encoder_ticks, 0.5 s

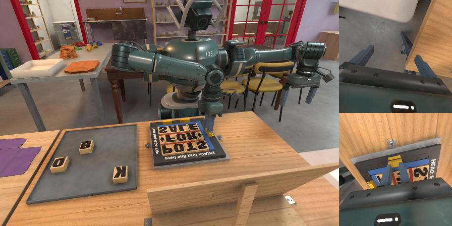R joints 110 16 -105 105 -73 77 -7, 386 -6 63, 0 1 -100, 100 2 0, 20. L joints 128 85 -111 120 -79 102 -143, 340 381 115, 0 1 -100, 2 -100 -1, 110. Torso joints 318. Base. Camera 978 -230 482, -86 10 -50, 13 99 -2
3303,2233,856,3239,1218,2920,1964,20,3500,3011,780,3415,1147,3213,422,110,318,0,0,2048

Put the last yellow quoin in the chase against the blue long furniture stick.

3287,2230,843,3240,1199,2906,1969,20,3499,3009,780,3412,1146,3212,420,110,318,0,0,2048
